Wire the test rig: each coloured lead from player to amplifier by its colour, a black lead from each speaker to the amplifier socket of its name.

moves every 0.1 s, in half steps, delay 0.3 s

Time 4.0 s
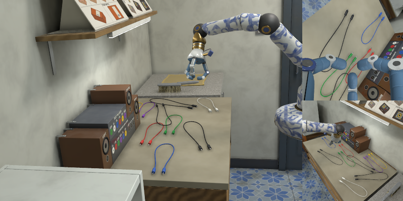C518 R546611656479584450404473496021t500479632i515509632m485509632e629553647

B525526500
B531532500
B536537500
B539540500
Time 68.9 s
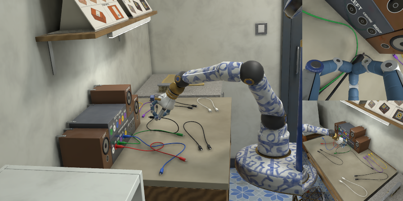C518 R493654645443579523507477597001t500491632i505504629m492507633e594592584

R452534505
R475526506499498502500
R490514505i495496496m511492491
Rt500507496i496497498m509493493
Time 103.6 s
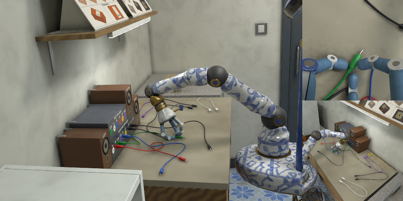C518 R520674631541584466479473406020t500483633i515508633m484511633e566602621

Rt500504500i500501500m504496499
Rt500499499i501501500m505496499
hold
Rm504496500
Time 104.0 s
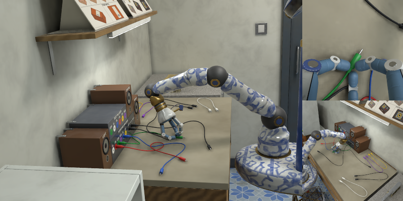C518 R520674631542584466479473406012t500487633i512506632m487509633e566602621

Rt500501500m500499499
Rt500503499i497499499m502497497
Rt500504498i496498498m504496496
hold
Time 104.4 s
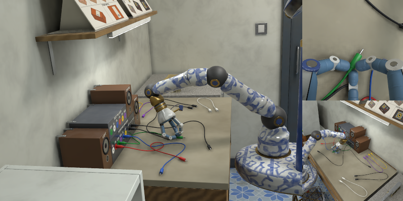C518 R520674631542584466479473406011t500486632i513507632m490507633e566602621

hold
Rt500504498i497498499m504496497
Rt500502499i498499500
hold
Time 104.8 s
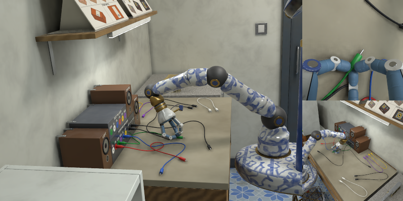C518 R520674631542584466479473406008t500488632i510506630m491507632e566602621

Rt500503499i498499500m504496497
R502502501t500502499i499499501m503497498
R502492501
R502482501t500503498i498499500m504496497e502498494
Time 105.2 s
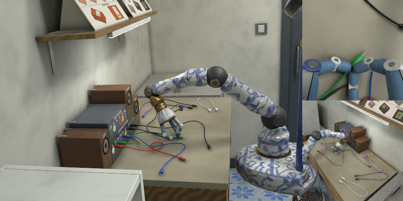C518 R520674631542584466479473406006t500488631i509505629m492507632e566602621

R500472500t500504498i497499499
R500466500i497498498m505495496
R499462502t500505497i497498498m506495495
R499462502t500506497i497498498m506494495
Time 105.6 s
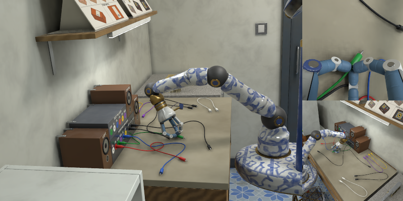C518 R520672631542584466479473406004t500489632i508504630m492506632e566602620

R500462500t500505497i497499499
R500466500t500506496i496498498m507494494
R500480500m508493494
R500494500t500506497
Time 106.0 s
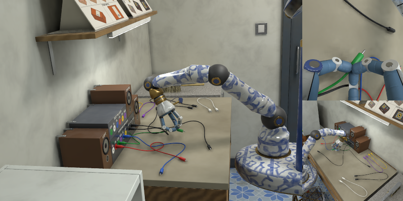C518 R520664631542584466478473406002t500490632i506503629m493506632e567600621

hold
hold
R503496492503500505500
R509490480507504511500
